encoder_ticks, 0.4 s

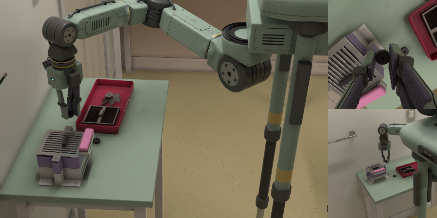R joints 47 100 -81 104 101 -96 -86, 711 47 865, 0 0 -100, -59 -80 0, 20. Torso joints 581. Base. Camera 328 1284 1690, 8 -84 -54, -100 -9 0
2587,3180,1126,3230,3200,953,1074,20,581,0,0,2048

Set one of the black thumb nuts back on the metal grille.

2550,3146,1150,3221,3172,919,538,15,581,0,0,2048
